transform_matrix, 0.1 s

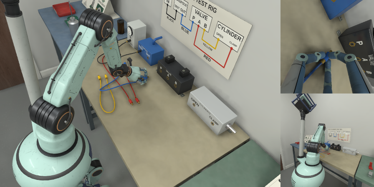R 510 287 16, 75 11 -65, 44 -82 37, 12, tips 0 -15 143, 10 6 143, -13 10 144. Base. Camera 45 -589 924, 31 61 -73, 90 -43 2
matrix: 0.491 0.440 0.752 0.510 0.562 -0.820 0.113 0.287 0.666 0.367 -0.649 0.016; gripper: 0.012; thumb: 0.000 -0.015 0.143; index: 0.010 0.006 0.143; middle: -0.013 0.010 0.144
base: 0.000 0.000 0.000

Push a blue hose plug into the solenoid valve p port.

matrix: 0.494 0.442 0.749 0.510 0.566 -0.817 0.109 0.286 0.660 0.370 -0.654 0.011; gripper: 0.000; thumb: 0.000 -0.013 0.143; index: 0.006 0.004 0.141; middle: -0.007 0.004 0.141
